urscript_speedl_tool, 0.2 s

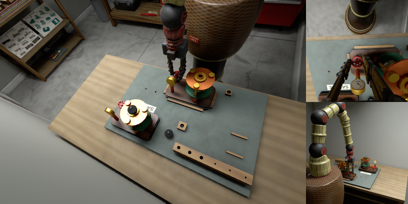R 12 553 472, 0 100 0, 89 0 -45, 37. Base. Camera 668, -16 85 50, 98 19 0

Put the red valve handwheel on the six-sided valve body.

speedl(in_tool([-0.004, 0.000, 0.024, 0.00, -0.01, 0.00]), a=5)
rq_move(200)
set_base([0.000, 0.000, 0.00])
